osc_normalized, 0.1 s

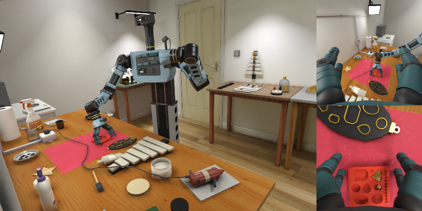R 507 -133 31, 7 40 -91, 98 -17 0, 105, tips 19 -60 131, 19 61 131, -19 61 131, -19 -60 131. L 530 228 512, 13 -99 -7, -99 -12 -2, 112, tips 19 66 131, 19 -66 131, -19 -66 131, -19 66 131. Base. Camera 1343 714 568, -84 -45 -29, -45 89 -7

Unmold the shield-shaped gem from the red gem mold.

[-0.001, 0.005, 0.064, 0.000, 0.000, 0.000, -0.87, 0.000, 0.000, 0.000, 0.000, 0.000, 0.000, 0.000, 0.000, 0.000, 0.000, 0.000, 0.000, 0.000, 0.000, 0.000, 0.000, 0.000, 0.000, -1.00, 0.000, 0.000, 0.000, 0.000, 0.000, 0.000, 0.000, 0.000, 0.000, 0.000, 0.000, 0.000, 0.000, 0.000, 0.000]
